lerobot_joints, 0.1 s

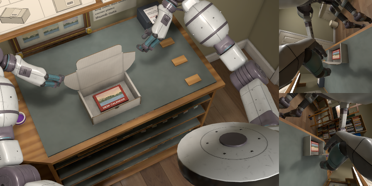R joints 84 31 -33 72 107 -103 -117, 800 -161 1056, 29 54 -79, -80 58 11, 50, tips 21 23 153, 30 93 154, 6 93 154. L joints 89 39 -43 65 117 -105 -127, 801 255 1061, 27 -56 -78, 83 55 -11, 50, tips 21 -23 153, 30 -93 154, 6 -93 155. Torso joints 463. Base. Camera -50 345 2261, 45 -26 -85, -46 -89 3
{"right_j1.pos": 83.6, "right_j2.pos": 30.8, "right_j3.pos": -32.9, "right_j4.pos": 72.1, "right_j5.pos": 106.8, "right_j6.pos": -103.0, "right_j7.pos": -116.7, "right_grip.pos": 42, "right_thumb_x.pos": 21.4, "right_thumb_y.pos": 22.7, "right_thumb_z.pos": 153.1, "right_index_x.pos": 29.6, "right_index_y.pos": 93.0, "right_index_z.pos": 154.5, "right_middle_x.pos": 5.6, "right_middle_y.pos": 93.2, "right_middle_z.pos": 154.3, "left_j1.pos": 89.1, "left_j2.pos": 39.2, "left_j3.pos": -42.6, "left_j4.pos": 65.4, "left_j5.pos": 116.8, "left_j6.pos": -105.1, "left_j7.pos": -126.9, "left_grip.pos": 42, "left_thumb_x.pos": 20.8, "left_thumb_y.pos": -22.8, "left_thumb_z.pos": 152.8, "left_index_x.pos": 29.8, "left_index_y.pos": -93.1, "left_index_z.pos": 154.5, "left_middle_x.pos": 5.9, "left_middle_y.pos": -93.5, "left_middle_z.pos": 154.7, "t1.pos": 462.9, "forward.pos": 0.0, "left.pos": 0.0, "turn_left.pos": 0.0}

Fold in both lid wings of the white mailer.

{"right_j1.pos": 82.1, "right_j2.pos": 29.1, "right_j3.pos": -33.6, "right_j4.pos": 73.2, "right_j5.pos": 105.3, "right_j6.pos": -100.9, "right_j7.pos": -116.4, "right_grip.pos": 42, "right_thumb_x.pos": 21.4, "right_thumb_y.pos": 22.9, "right_thumb_z.pos": 153.1, "right_index_x.pos": 29.6, "right_index_y.pos": 93.6, "right_index_z.pos": 154.6, "right_middle_x.pos": 5.6, "right_middle_y.pos": 93.0, "right_middle_z.pos": 154.5, "left_j1.pos": 87.5, "left_j2.pos": 37.9, "left_j3.pos": -42.9, "left_j4.pos": 67.5, "left_j5.pos": 115.2, "left_j6.pos": -102.6, "left_j7.pos": -126.0, "left_grip.pos": 42, "left_thumb_x.pos": 20.9, "left_thumb_y.pos": -23.0, "left_thumb_z.pos": 153.2, "left_index_x.pos": 29.6, "left_index_y.pos": -93.0, "left_index_z.pos": 154.9, "left_middle_x.pos": 6.0, "left_middle_y.pos": -92.7, "left_middle_z.pos": 154.7, "t1.pos": 462.6, "forward.pos": 0.0, "left.pos": -0.1, "turn_left.pos": 0.0}
